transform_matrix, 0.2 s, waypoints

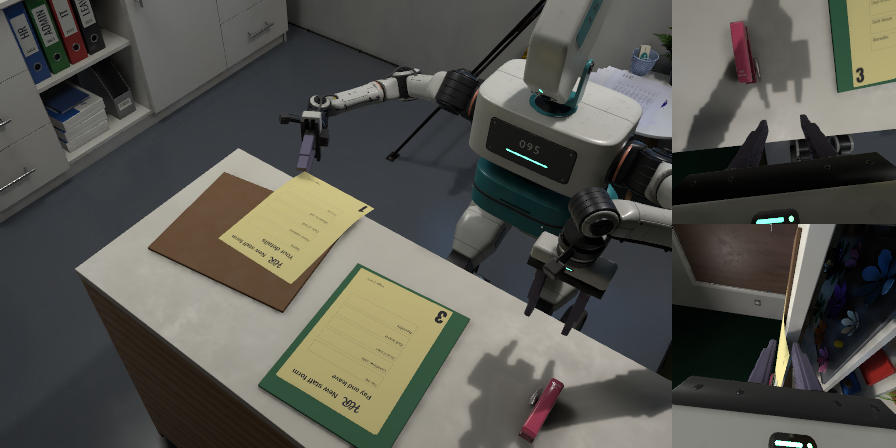R 412 -440 1, 85 53 0, 0 0 -100, 30. L 489 229 78, 7 0 -100, 5 -100 0, 60. Base. Camera 1230 355 1026, -52 -44 -73, -63 77 -1
right matrix: 0.526 0.000 0.851 0.412 -0.851 0.001 0.526 -0.440 -0.001 -1.000 0.001 0.001; gripper: 0.030
left matrix: 0.996 0.052 0.074 0.489 0.052 -0.999 0.000 0.229 0.074 0.004 -0.997 0.078; gripper: 0.060
base: 0.000 0.000 0.000

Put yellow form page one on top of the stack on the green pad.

right matrix: 0.525 0.000 0.851 0.412 -0.851 0.002 0.525 -0.440 -0.002 -1.000 0.001 0.001; gripper: 0.000
left matrix: 0.996 0.052 0.073 0.489 0.052 -0.999 0.000 0.229 0.073 0.004 -0.997 0.078
